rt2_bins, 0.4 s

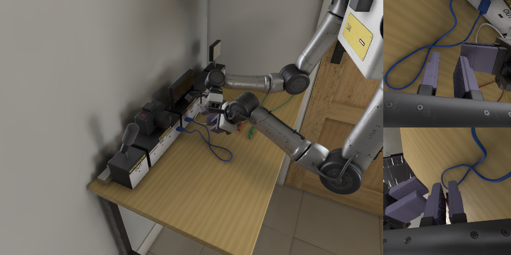R 492 8 868, -4 78 -62, 27 -59 -76, 8. L 470 55 888, 51 -35 -78, -2 -92 39, 23. Base. Camera 413 824 1493, 15 -77 -62, -98 -17 -2

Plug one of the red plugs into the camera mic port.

0 140 134 126 154 163 109 254 121 117 126 114 133 137 191 128 128 128
